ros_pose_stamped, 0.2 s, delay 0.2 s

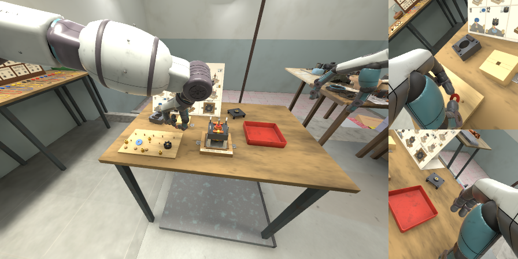R 724 -449 221, 0 1 -100, 88 48 0, 87, tips 21 4 153, 33 112 155, 9 112 155. L 706 118 80, 1 -1 -100, -45 -89 0, 5, tips 24 -39 134, 27 -73 135, 9 -55 81. Base. Head 4 38. Camera 264 7 419, 79 6 -61, 7 -100 0
right_pose: {position: {x: 0.7235, y: -0.4486, z: 0.2207}, orientation: {x: -0.509, y: -0.861, z: -0.003, w: 0.001}}
right_gripper: {position: 0.0873}
right_thumb: {thumb_x: 0.0210, thumb_y: 0.0044, thumb_z: 0.1533}
right_index: {index_x: 0.0335, index_y: 0.1120, index_z: 0.1549}
right_middle: {middle_x: 0.0093, middle_y: 0.1121, middle_z: 0.1545}
left_pose: {position: {x: 0.7057, y: 0.1185, z: 0.0796}, orientation: {x: 0.973, y: -0.229, z: 0.005, w: 0.003}}
left_gripper: {position: 0.0047}
left_thumb: {thumb_x: 0.0242, thumb_y: -0.0388, thumb_z: 0.1335}
left_index: {index_x: 0.0271, index_y: -0.0729, index_z: 0.1354}
left_middle: {middle_x: 0.0085, middle_y: -0.0548, middle_z: 0.0810}
base: {forward: 0.0000, left: 0.0000, turn_left: 0.000}
head: {pan: 0.075, tilt: 0.661}

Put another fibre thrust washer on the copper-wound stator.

right_pose: {position: {x: 0.7241, y: -0.4489, z: 0.2197}, orientation: {x: -0.509, y: -0.861, z: -0.003, w: 0.002}}
right_gripper: {position: 0.0878}
right_thumb: {thumb_x: 0.0212, thumb_y: 0.0041, thumb_z: 0.1533}
right_index: {index_x: 0.0334, index_y: 0.1123, index_z: 0.1549}
right_middle: {middle_x: 0.0092, middle_y: 0.1123, middle_z: 0.1545}
left_pose: {position: {x: 0.6992, y: 0.0329, z: 0.1327}, orientation: {x: 0.992, y: -0.123, z: 0.001, w: 0.000}}
left_gripper: {position: 0.0000}
left_thumb: {thumb_x: 0.0251, thumb_y: -0.0435, thumb_z: 0.1313}
left_index: {index_x: 0.0278, index_y: -0.0688, index_z: 0.1336}
left_middle: {middle_x: 0.0085, middle_y: -0.0548, middle_z: 0.0809}
base: {forward: 0.0000, left: -0.0001, turn_left: 0.000}
